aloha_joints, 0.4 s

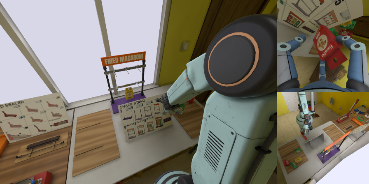R joints 14 9 139 87 -21 -22, 388 -195 1028, 35 -47 -81, 0 -87 50, 88, tips 0 -58 147, 43 23 147, -43 22 147. Torso joints 318. Base. Camera 47 180 1578, 70 -26 -66, -35 -94 0
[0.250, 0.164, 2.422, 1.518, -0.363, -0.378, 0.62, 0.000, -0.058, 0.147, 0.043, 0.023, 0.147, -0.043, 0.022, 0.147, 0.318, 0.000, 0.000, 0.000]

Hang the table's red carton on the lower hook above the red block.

[0.233, -0.012, 2.427, 1.134, -0.191, -0.144, 0.52, 0.000, -0.058, 0.147, 0.034, 0.021, 0.147, -0.034, 0.020, 0.146, 0.318, 0.000, 0.000, 0.000]
